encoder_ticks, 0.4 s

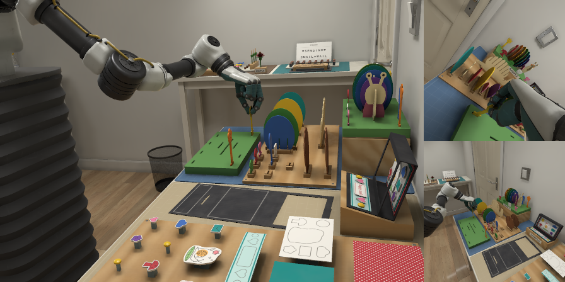R joints 5 44 84 -2 -89 76, 356 -630 92, -14 -14 -98, 12 -98 12, 0, tips 14 40 123, 23 51 125, 5 53 125, -10 43 56, -22 42 51. Torso joints 456. Base. Camera -705 -1066 383, 83 45 -31, 45 -89 -9
2101,2545,3001,2030,1032,2917,0,14,40,123,23,51,125,5,53,125,-10,43,56,-22,42,51,456,0,0,2048

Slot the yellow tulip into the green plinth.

2100,2538,2987,2024,1047,2920,0,17,57,116,21,41,121,5,45,121,-10,43,56,-22,42,51,456,0,0,2048
